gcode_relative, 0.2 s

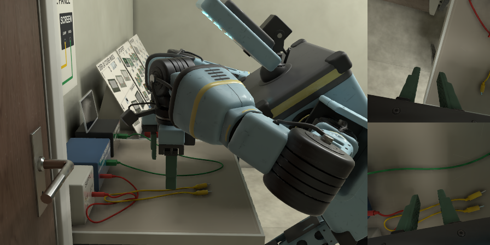R 452 30 881, 1 -1 -100, -99 -15 -1, 32. L 422 321 944, 0 0 -100, -1 -100 0, 31. Base. Camera 414 1058 1289, -2 -96 -29, -100 1 2

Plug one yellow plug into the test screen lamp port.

T1 G91 G1 X-29.6 Y9.2 Z-1.0 A0.4 B-0.1 C-18.0 S28.8
